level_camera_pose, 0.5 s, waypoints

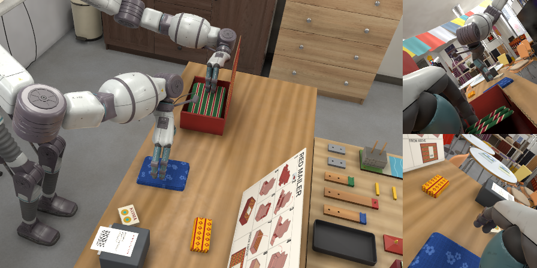R -50 970 952, 0 100 -3, -15 -3 -99, 119, tips 22 -27 144, 30 143 146, 6 143 147. L 111 955 1362, -11 81 -57, 17 58 80, 18, tips 24 -30 154, 30 -67 154, 6 -69 154. Base. Camera 1050, 5 66 75, 100 -8 0
R487742488500600497485497401119t500500500i500500500m500500500 L528739591489581443517558580018t500500500i500500500m500500500 B500500500

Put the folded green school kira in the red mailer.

R488743488500600497485497401119 L528743589491588454518547587014t500502500i500498499m500497500
